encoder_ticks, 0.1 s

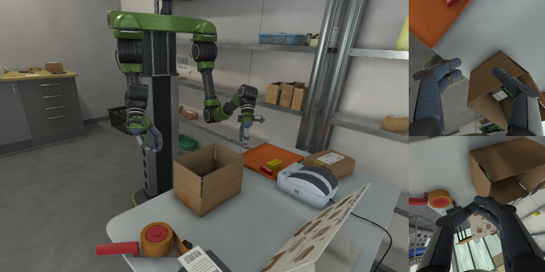R joints 13 4 135 -11 -106 -105, 509 -273 257, 45 38 -81, -20 92 33, 0, tips 0 -4 144, 12 3 146, -12 6 146. L joints -3 16 114 21 -94 156, 563 154 216, 0 -1 -100, 81 -59 0, 55, tips 0 37 145, 12 -36 146, -12 -36 146. Torso joints 558. Base. Camera 1298 -577 666, -76 52 -39, 55 84 4
2196,2095,3579,1922,847,849,0,0,-4,144,12,3,146,-12,6,146,2013,2225,3348,2285,977,3818,55,0,37,145,12,-36,146,-12,-36,146,558,0,0,2048

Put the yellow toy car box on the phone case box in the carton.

2196,2095,3578,1921,847,850,0,0,-3,144,12,2,145,-12,6,146,2104,2200,3333,2251,1024,3834,55,0,37,145,12,-35,146,-12,-35,146,558,0,0,2048
